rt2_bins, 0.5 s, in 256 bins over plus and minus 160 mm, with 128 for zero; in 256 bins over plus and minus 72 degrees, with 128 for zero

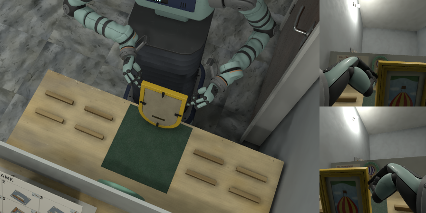R 366 -23 183, 54 73 -41, 80 -30 52, 0, tips 18 37 68, 14 46 106, 5 37 62. L 384 164 184, 49 -77 -41, -82 -24 -53, 0, tips 18 -37 67, 14 -44 106, 5 -37 63. Base. Camera 992 182 1577, -37 -8 -92, -28 96 3

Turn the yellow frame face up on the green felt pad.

0 211 120 119 126 129 128 255 128 128 128 128 125 127 128 128 128 211 120 120 130 130 128 255 128 128 128 129 131 127 128 128 128 128 128 128
